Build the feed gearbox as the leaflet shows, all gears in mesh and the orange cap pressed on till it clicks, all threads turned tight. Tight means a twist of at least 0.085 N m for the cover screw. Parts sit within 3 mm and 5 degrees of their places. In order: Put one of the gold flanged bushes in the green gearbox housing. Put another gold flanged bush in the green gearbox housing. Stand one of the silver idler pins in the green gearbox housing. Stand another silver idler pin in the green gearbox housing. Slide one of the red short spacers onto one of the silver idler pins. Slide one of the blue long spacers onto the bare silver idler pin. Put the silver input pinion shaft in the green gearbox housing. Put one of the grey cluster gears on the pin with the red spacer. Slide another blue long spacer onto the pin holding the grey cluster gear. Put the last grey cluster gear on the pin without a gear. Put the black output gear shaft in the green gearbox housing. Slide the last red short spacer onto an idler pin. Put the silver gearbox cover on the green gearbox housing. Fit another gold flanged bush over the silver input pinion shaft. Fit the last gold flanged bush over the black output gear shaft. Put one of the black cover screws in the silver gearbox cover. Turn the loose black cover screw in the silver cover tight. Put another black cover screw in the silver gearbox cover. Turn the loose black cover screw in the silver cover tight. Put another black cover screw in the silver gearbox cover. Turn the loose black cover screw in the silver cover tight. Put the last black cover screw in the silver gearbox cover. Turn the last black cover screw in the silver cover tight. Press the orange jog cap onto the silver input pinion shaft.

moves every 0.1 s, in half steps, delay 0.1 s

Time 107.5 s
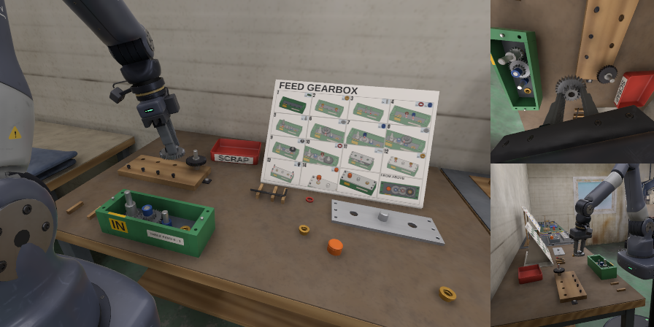C529 R459566384524597503492499600031e443453320

R511512391498532501500
R509516392498532501500
R508522407500530500500
R506526425500524500500
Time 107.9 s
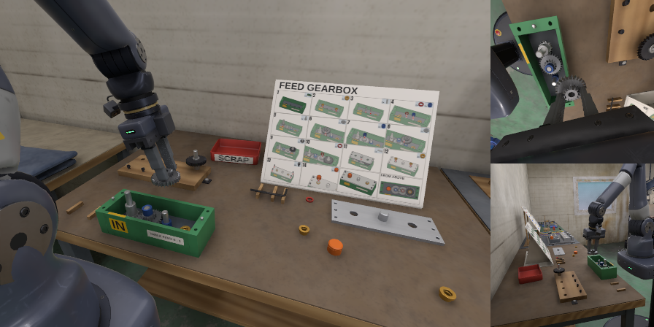C529 R462569360523597496516500599031e443450307

R505526449498516501500
R503522473498508501500
R502518489
R501512497
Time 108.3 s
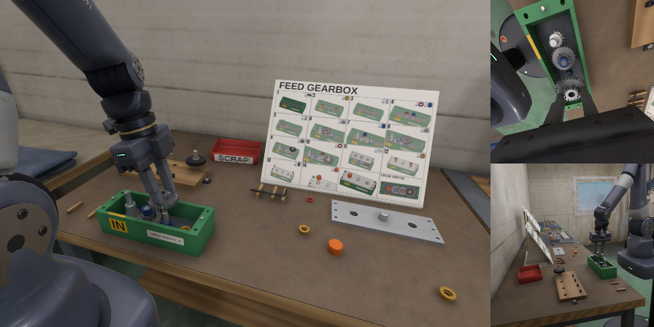C529 R463575351523597494526500596031e443449305

hold
hold
hold
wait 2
R501500502
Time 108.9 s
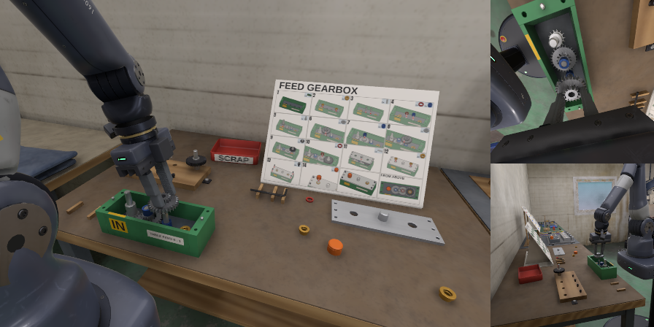C529 R463576351523597493526500596031e444450306

hold
hold
hold
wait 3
R499510498502492499500
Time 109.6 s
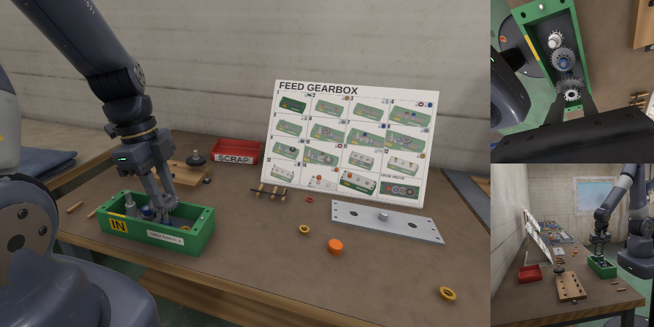C529 R463576351523597493526500596031e444450307

R497522499502482499500
R499522498500486500500
R500516500
R500516500
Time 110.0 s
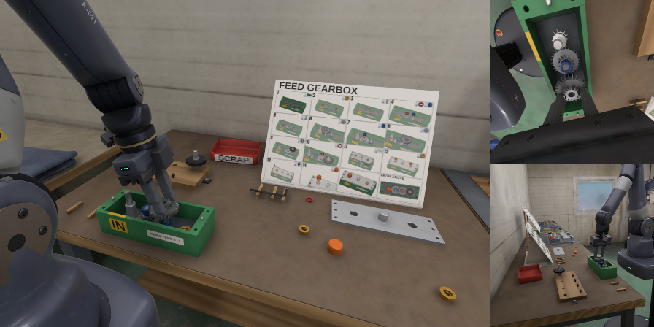C529 R462581351523597496518500598031e444450310

R500520500
R502518499
R501514497
R501514497
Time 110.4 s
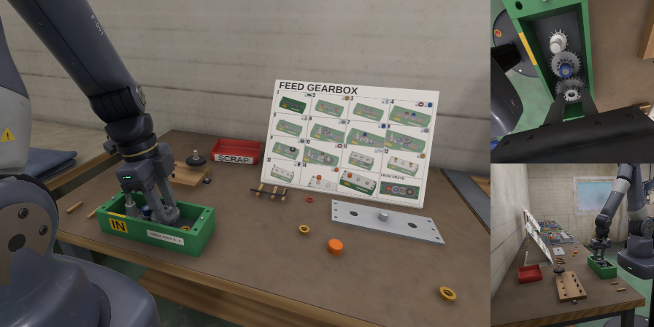C529 R462585351523597496518500598031e445452315

R500514500
R500510500
hold
hold
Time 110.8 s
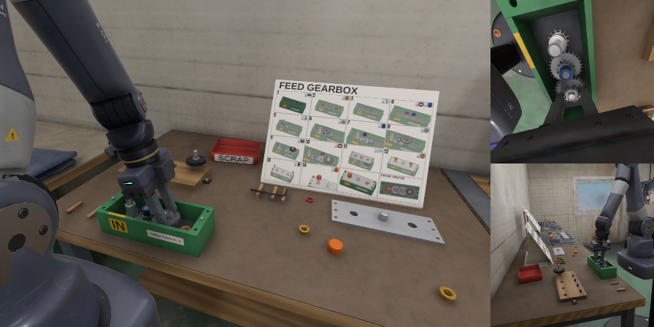C529 R462587351523597496518500598031e445453319

R500502500500500500510
hold
R502500499
hold
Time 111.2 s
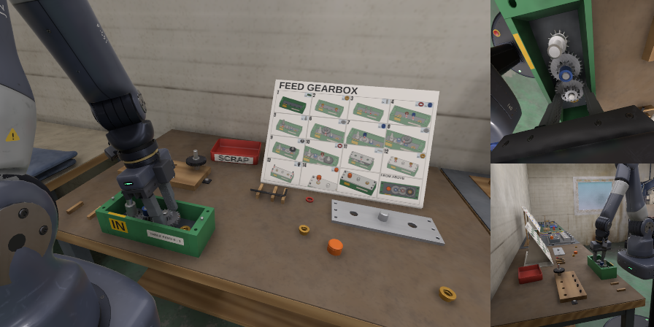C529 R462588351523597496518500598041e445453319

hold
hold
R499466498
R500432500
R502418510
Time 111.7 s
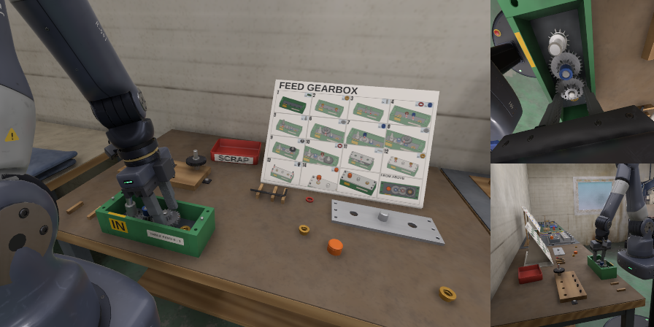C529 R462585351523597496518500598041e445452315

R504422528499500503500
R505436560501502508500
R507456589502504510491
R509474605502506512500
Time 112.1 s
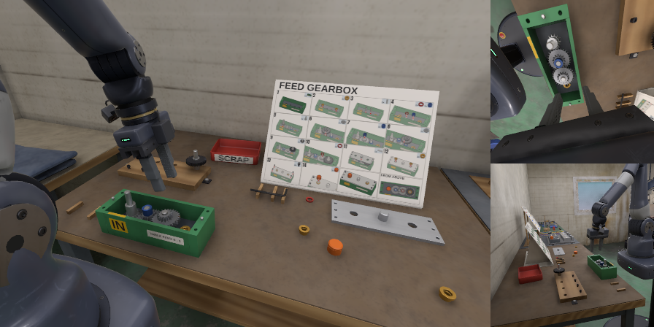C529 R463568358521598496519500598041e443449303

R509488610502506512500
R509496612504504511500
R509504610504504511500
R509512610504504511500
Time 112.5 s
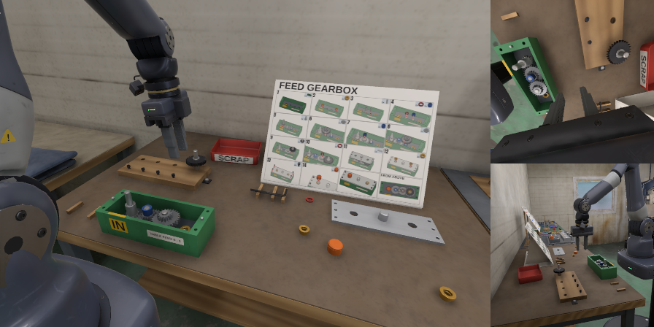C529 R464565382512599497522500597032e446453319

R508520608504504511500
R507528593504504511500
R506532579503504509500
R504530552504502505500
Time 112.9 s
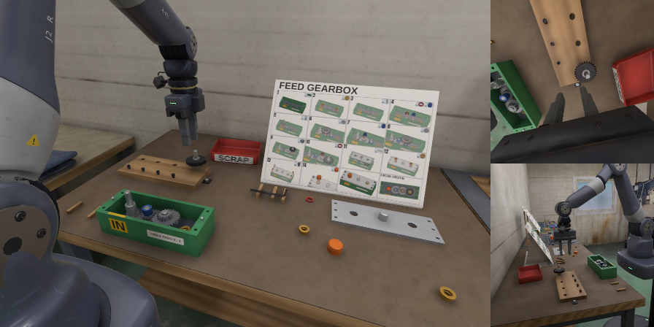C529 R465569405503600498526501597032e451462337

R503526526503502503500
R502518510
R501512504
hold
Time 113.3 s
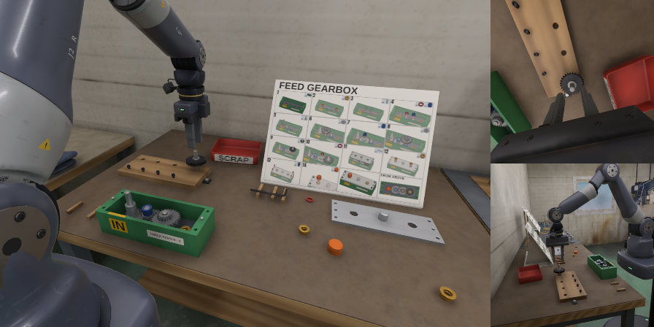C529 R466575413500600499527501596032e453468345

hold
hold
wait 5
R500498496
hold
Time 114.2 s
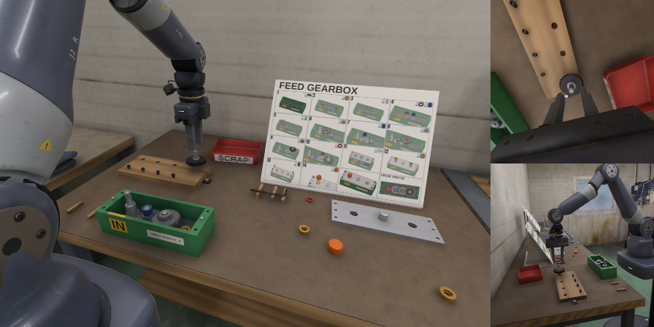C529 R466576413500600500527500596032e453468345

hold
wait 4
R499514498
R499530498
R501536497
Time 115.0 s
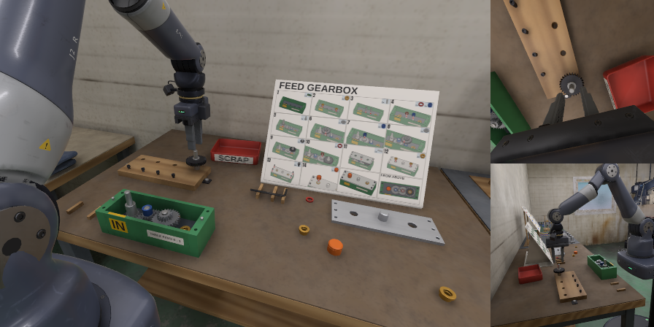C529 R466577413500600500527500596032e453468345

R501530497
R500518496
hold
hold
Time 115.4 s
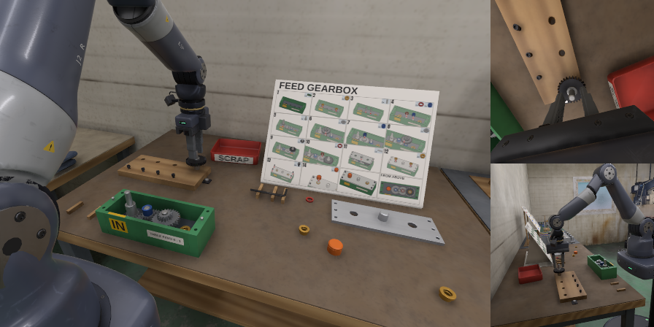C529 R466583413500600500527500596032e454471348

R499498498500500500468
hold
hold
hold
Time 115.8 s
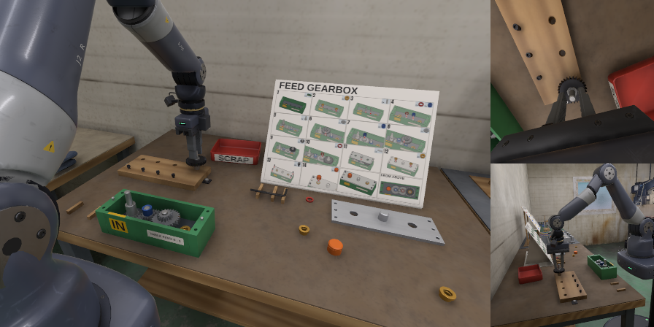C529 R465583413500600500527500596021e453471348

R501498497
hold
hold
hold
R501466497
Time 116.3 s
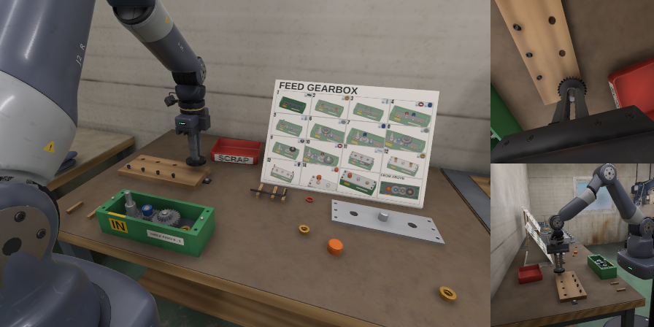C529 R466583413500600500527500596011e454471348

R502434493
R502420470
R504424443
R506434419
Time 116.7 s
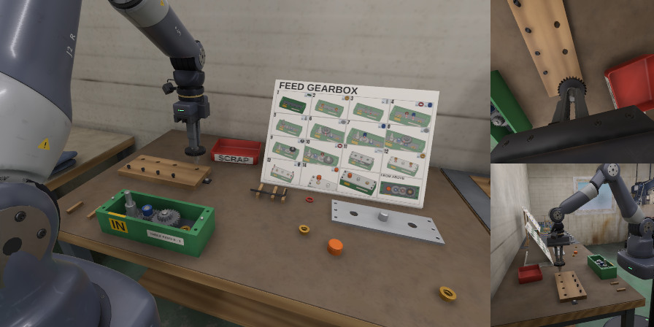C529 R466573410500600500527500596011e452465342

R509448403
R509462397
R509470392
R508478390
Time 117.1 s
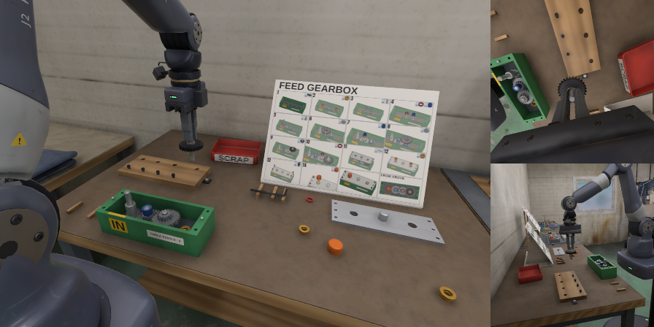C529 R468561391500600500527500596011e450455322

R508484390
R508492390
R508502390
R506512402
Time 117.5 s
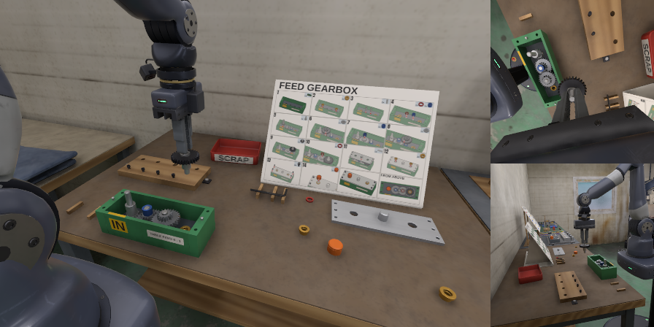C529 R470558367500600500527500596011e446449302

R506520419
R506524447
R503524473
R501518491
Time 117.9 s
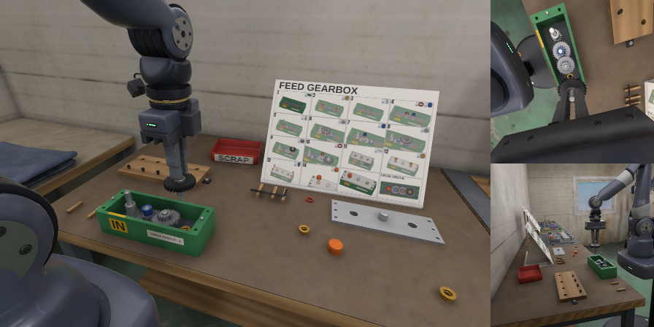C529 R471562349500600500527500596011e442448292

R501512497
hold
hold
hold
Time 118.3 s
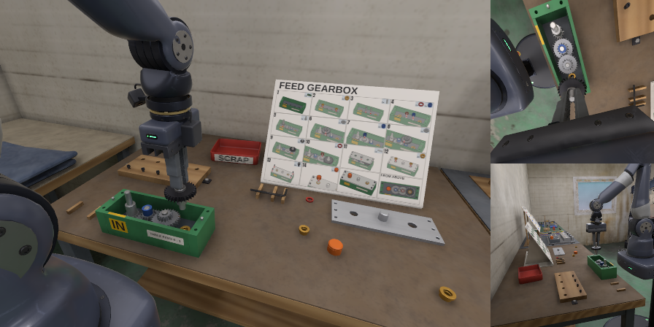C529 R472565348500600500527500596011e443448294

hold
hold
hold
hold
hold
hold
R500500500
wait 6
R500514500500488500500
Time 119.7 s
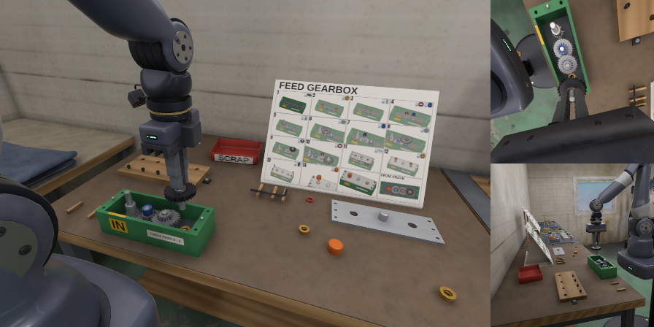C529 R471565348500600500527500596011e444448294

R500532500500476500500
R500544500500482500500
R499550498
R499542498
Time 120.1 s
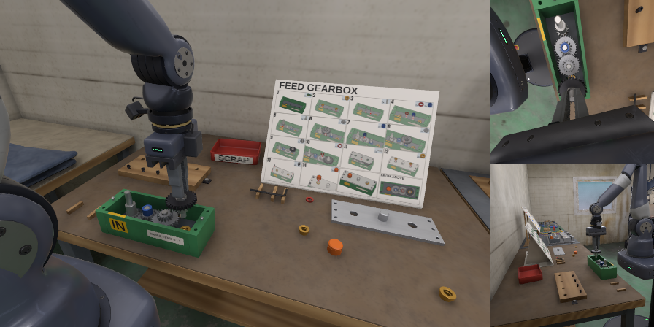C529 R471572349500600500516500599011e446449299

R500530500
R500518500
R501514497
R501516497
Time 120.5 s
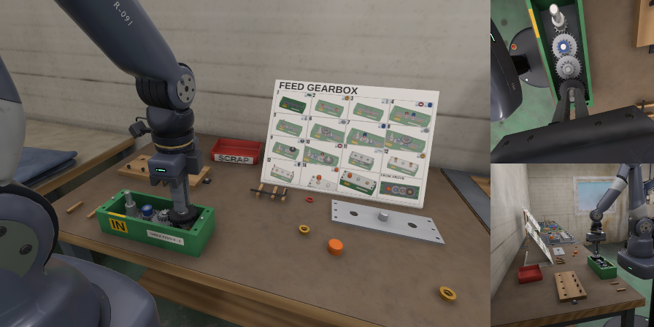C529 R471579349500600500516500599011e450450306

R500518500
R500510500
hold
hold
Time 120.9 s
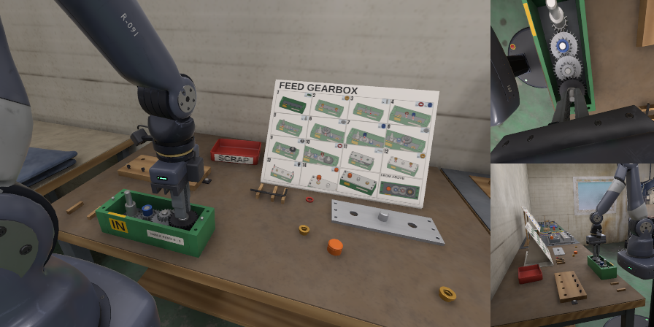C529 R471583348500600500516500599011e452451310

R500502500500500500511
hold
hold
hold
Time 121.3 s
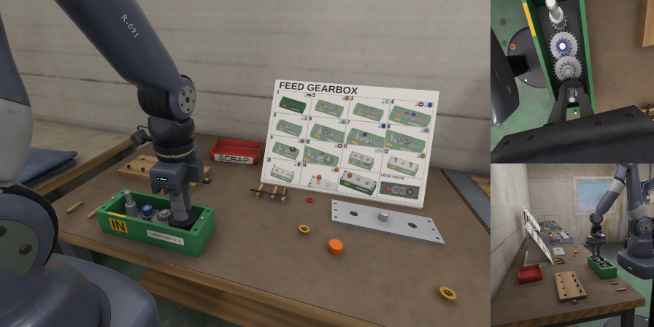C529 R471583349500600500516500599022e452451310

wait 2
R502474499
R507450502500496500500
R529446510500484500500
R556456524500470500518
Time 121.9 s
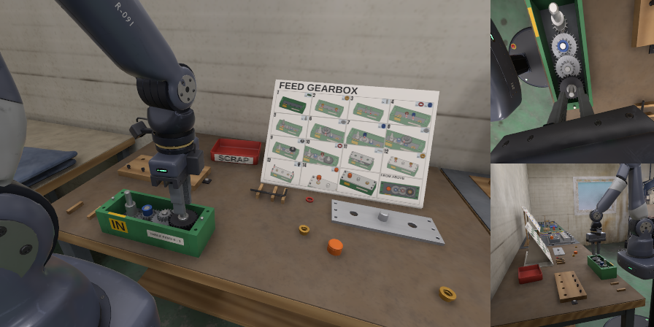C529 R472578349500600500515500599022e450450305

R577472535500458500500
R590486541500450500500
R595494544500446500500
R593500543499446498500
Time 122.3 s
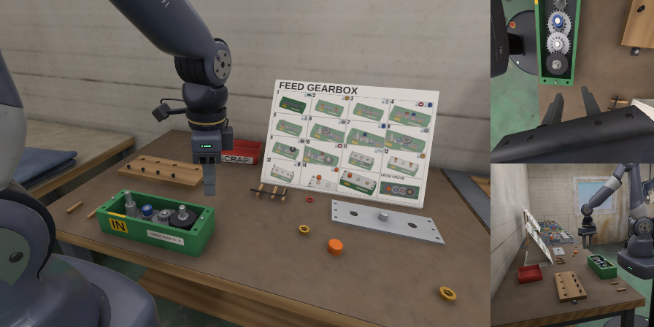C529 R485571355500600500490500599036e454451308

R593506543499448498500
R593510543499448498500
R594514542499446498500
R593518543502446499500
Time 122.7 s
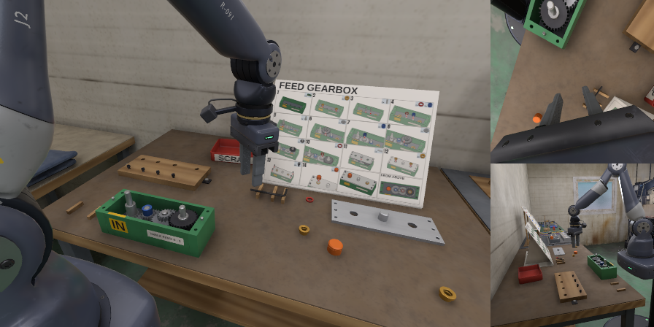C529 R508572366500600500447500585040e467456318

R591524543502448499500
R587528540499450498500
R587534540499450498500
R582540538502454499500
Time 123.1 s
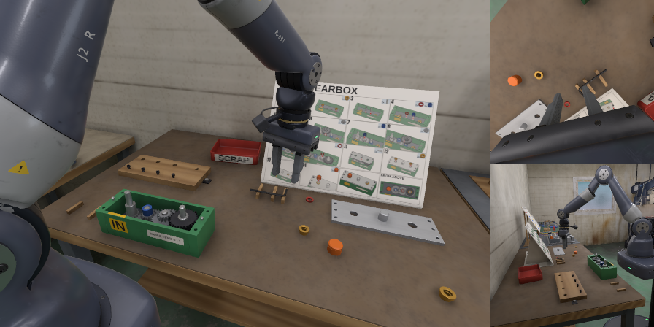C529 R525576375499600500421500562040e481467328

R569544530502462499500
R551546524501470497500
R531538514501482497500
R515528505501492497500
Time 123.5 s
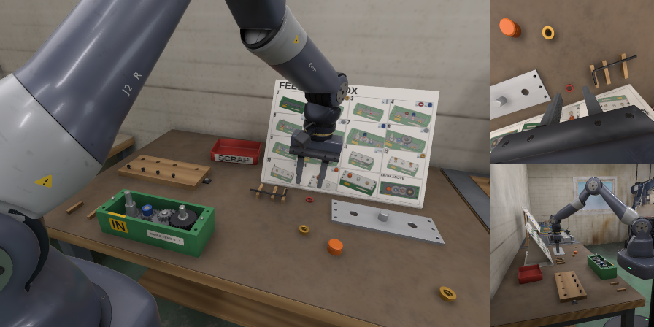C529 R543587383499600500405499531040e492479335

R504518500
R500510500500498500500
hold
hold
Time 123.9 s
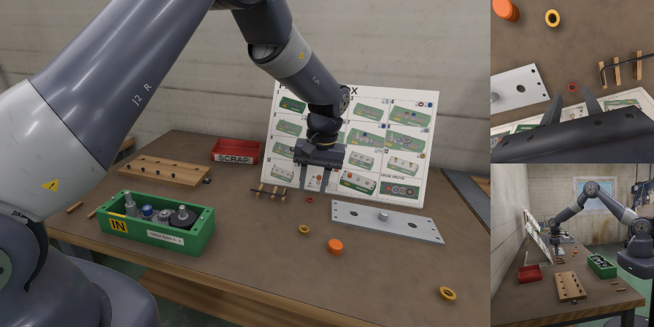C529 R545592384500600500404500527040e495483337

hold
hold
R499500498
hold
hold
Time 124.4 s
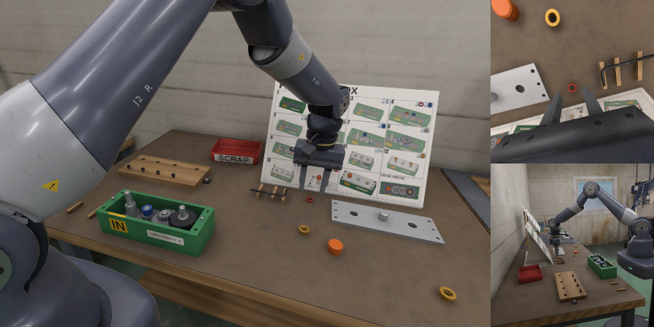C529 R545592384500600500404500527040e495483337

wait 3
R497496499
hold
R497498499
hold
hold
R499512496
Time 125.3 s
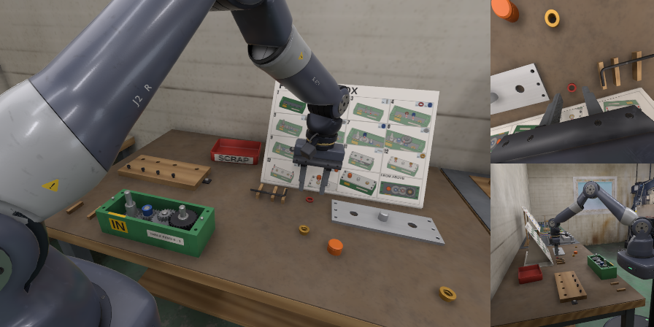C529 R545592384500600500404500527040e495483337

R499526496
R499532496
R497526499
R497514499
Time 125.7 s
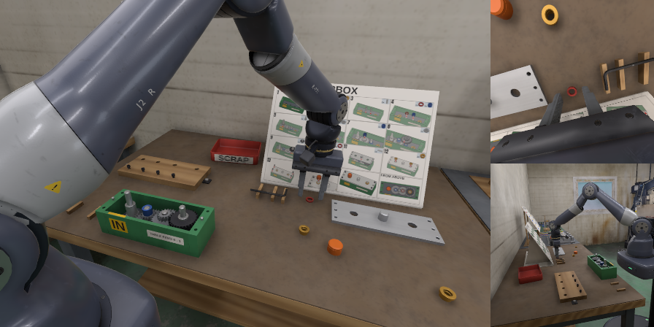C529 R545597384500600500404500527040e496485338

hold
R499498498
R499498498500500500460
hold
hold
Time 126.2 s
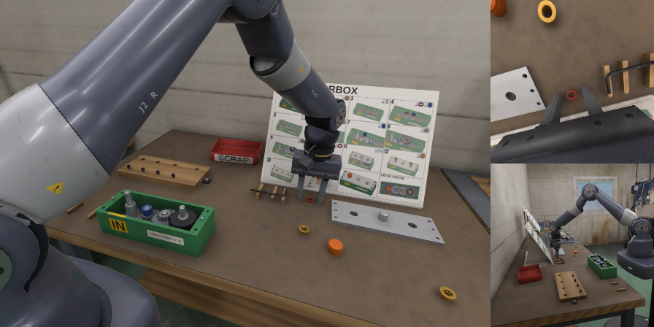C529 R544599384500600500404500527040e497486339

hold
hold
hold
hold
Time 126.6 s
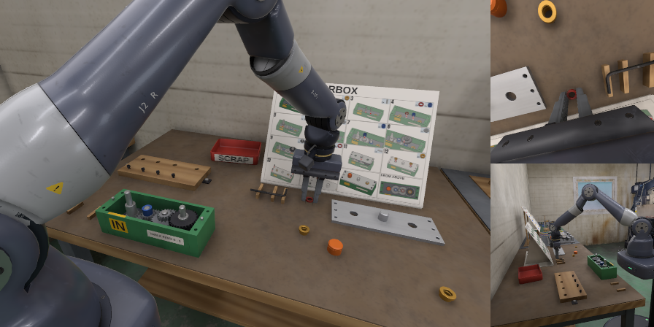C529 R544599384500600500404500527019e497486339

hold
R499470498
R497440497502502499500
R479428491502510499500
R460428485500520500500
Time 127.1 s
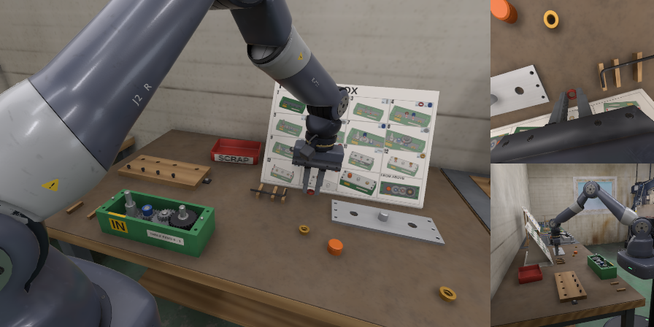C529 R544591384500600501404500528019e495483337

R438438476498532501500
R421448470498542501500
R411460467500546500500
R408468464501550502500
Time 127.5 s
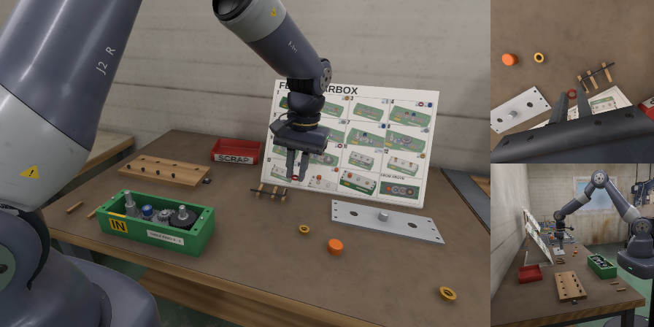C529 R530578378501600500415501552019e484470330

R406474464501550502500
R406478464501550502500
R405482463501550502500
R406486464499550503500
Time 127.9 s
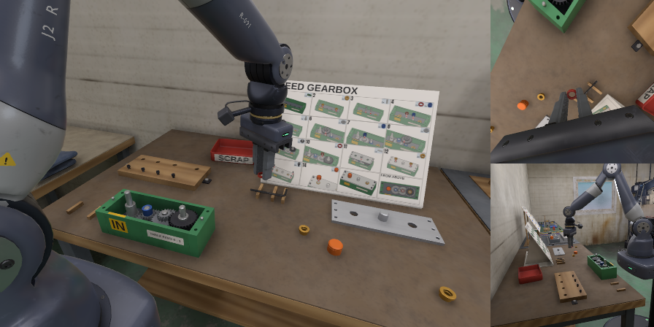C529 R509573370501600501441500581019e470459322

R406490464499552503500
R403494463501552502500
R406496464500552500500
R406500464500552500500
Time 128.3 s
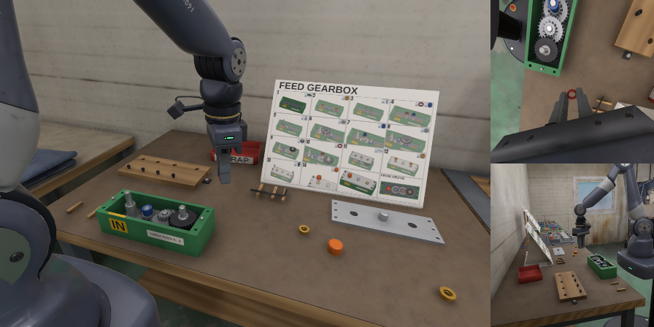C529 R488571362500600500476500597019e457452312

R406508464501552502500
R408514466501550502500
R423520471499542503500
R440524477499532503500
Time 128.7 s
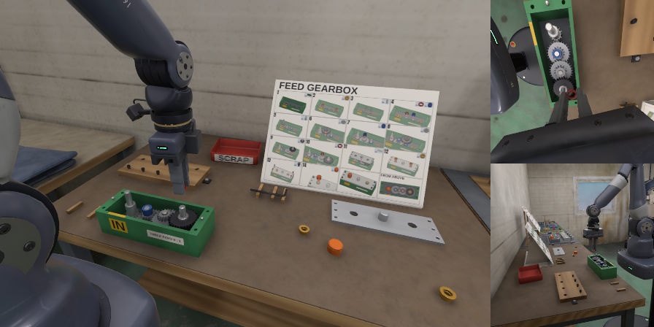C529 R468573354501600500514500599019e448449304

R465526487501520502500
R483524494501510502500
R495516498
R499512498
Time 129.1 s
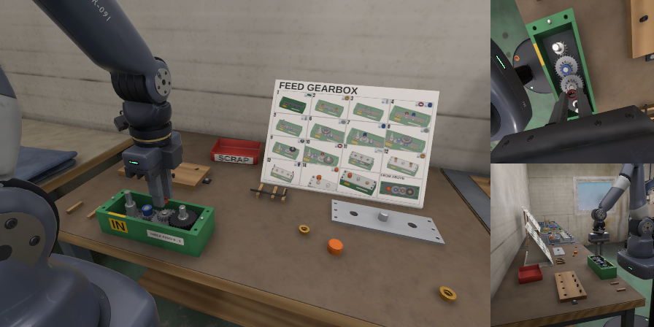C529 R461578351500600500527500596019e446449305

hold
hold
hold
hold
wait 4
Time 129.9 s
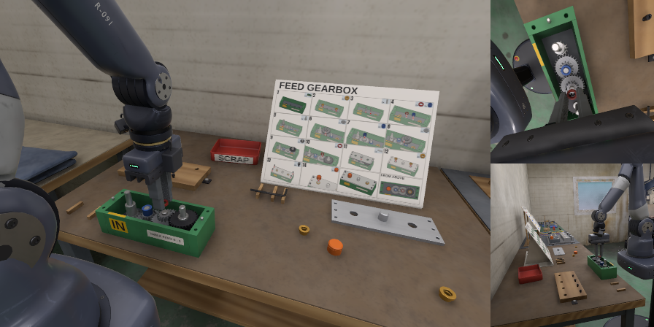C529 R461579351500600500527500596019e447450307

hold
R503502501
hold
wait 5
R499510498
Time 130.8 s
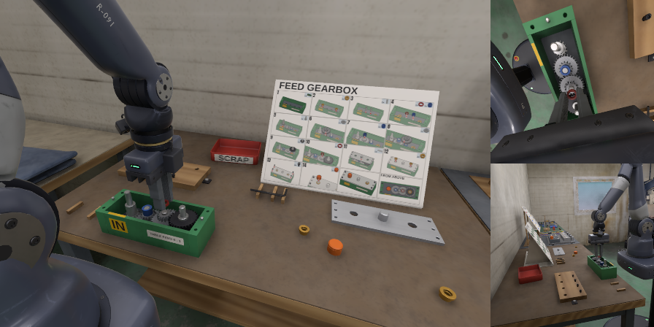C529 R461580352500600500527500596019e447450307

R499522496
R499522498
R500516500
R500512500
